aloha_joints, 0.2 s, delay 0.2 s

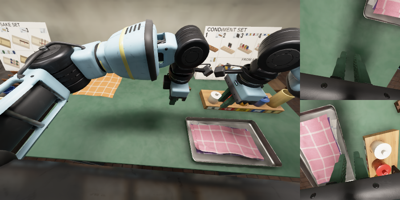R joints 119 58 -78 120 91 -98 -28, 457 -266 142, 8 -1 -100, 100 0 8, 17. L joints 121 2 -82 91 87 -98 -2, 457 -66 141, 7 0 -100, -100 0 -7, 17. Torso joints 362. Base. Head 4 52. Camera 204 5 456, 61 4 -79, 7 -100 0
[2.120, 0.042, -1.427, 1.582, 1.527, -1.718, -0.039, 0.15, 2.081, 1.007, -1.366, 2.088, 1.585, -1.710, -0.497, 0.16, 0.362, 0.000, 0.000, 0.000, 0.069, 0.909]

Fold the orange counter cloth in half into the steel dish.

[2.120, 0.041, -1.427, 1.582, 1.527, -1.718, -0.038, 0.15, 2.080, 1.008, -1.365, 2.088, 1.585, -1.710, -0.497, 0.16, 0.362, 0.059, 0.064, -0.002, 0.069, 0.909]
